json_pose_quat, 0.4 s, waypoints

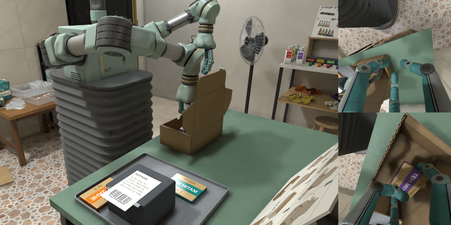R 479 3 58, 0 -1 -100, 100 -5 0, 83, tips 0 20 110, 57 32 149, -56 31 149. L 408 203 206, 2 -14 -99, -18 97 -14, 29, tips 0 23 147, 19 -11 147, -20 -11 147. Base. Camera 949 -736 454, -56 74 -38, 80 60 1
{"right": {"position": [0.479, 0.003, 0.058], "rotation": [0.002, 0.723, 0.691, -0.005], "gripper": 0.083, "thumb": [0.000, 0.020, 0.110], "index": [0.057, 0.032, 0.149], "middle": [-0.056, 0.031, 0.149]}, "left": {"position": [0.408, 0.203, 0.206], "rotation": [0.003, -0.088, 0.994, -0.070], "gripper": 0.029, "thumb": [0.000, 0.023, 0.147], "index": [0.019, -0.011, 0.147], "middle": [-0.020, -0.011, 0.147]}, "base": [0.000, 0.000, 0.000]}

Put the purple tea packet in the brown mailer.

{"right": {"position": [0.479, 0.003, 0.021], "rotation": [0.002, 0.723, 0.691, -0.001], "gripper": 0.068, "index": [0.051, 0.030, 0.150], "middle": [-0.050, 0.029, 0.150]}, "left": {"gripper": 0.030, "index": [0.020, -0.011, 0.147], "middle": [-0.021, -0.011, 0.147]}}
